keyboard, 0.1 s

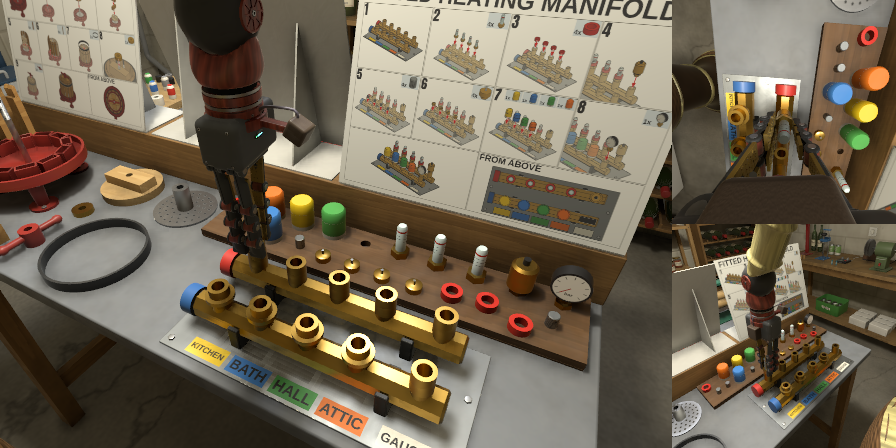R -115 361 458, 0 100 0, 36 0 93, 25. Base. Camera 1322, -1 60 80, 100 2 0

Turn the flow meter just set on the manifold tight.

> a1 w1 e12 x7
